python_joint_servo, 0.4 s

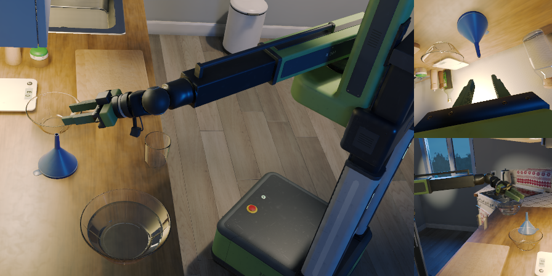R joints -73 259 -56 -52 -112, 491 844 212, 81 39 -44, -43 90 0, 46. Torso joints 734. Camera -411 1696 1265, 36 -66 -66, -80 -58 14
arm.servo_j([-1.267, 0.259, -0.982, -0.909, -1.962])
arm.gripper.move(0.046)
torso.move(0.734)

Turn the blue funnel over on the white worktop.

arm.servo_j([-1.267, 0.259, -0.985, -0.909, -1.960])
torso.move(0.687)
